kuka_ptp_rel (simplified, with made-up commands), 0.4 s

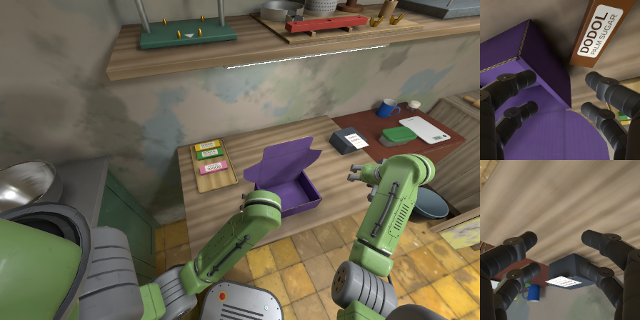R joints 20 -15 70 67 39 -109 -62, 580 -365 126, 52 -11 -85, 22 98 0, 43, tips 18 -30 147, 18 29 147, -18 29 147, -18 -30 147. L joints -45 -28 52 107 30 -139 -1, 403 6 109, 50 2 -87, -5 100 0, 48, tips 18 33 147, 18 -32 147, -18 -32 147, -18 32 147. Torso joints 715. Base. Camera 108 14 697, 63 13 -77, 20 -98 0

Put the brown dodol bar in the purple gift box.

R: PTP_REL {A1 0.05, A2 0.27, A3 -0.17, A4 -0.24, A5 -0.02, A6 0.11, A7 -0.09}
R: GRIP(43.5)
L: PTP_REL {A1 5.52, A2 -12.12, A3 -9.80, A4 17.99, A5 -1.91, A6 13.68, A7 -19.39}
L: GRIP(53.5)
